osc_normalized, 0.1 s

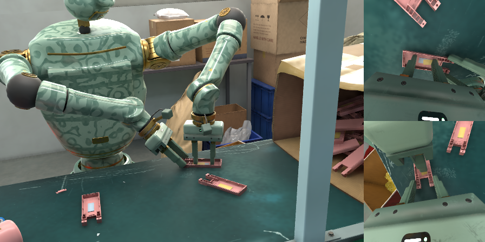R 475 224 17, 29 63 -72, 91 -42 0, 43. L 506 282 16, -1 -2 -100, -46 -89 2, 38. Camera 1409 -29 481, -91 25 -33, 28 96 -5

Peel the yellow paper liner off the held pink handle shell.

[0.000, 0.000, 0.000, 0.000, 0.000, 0.000, 0.40, 0.002, 0.010, 0.000, 0.000, 0.000, 0.000, 0.30]
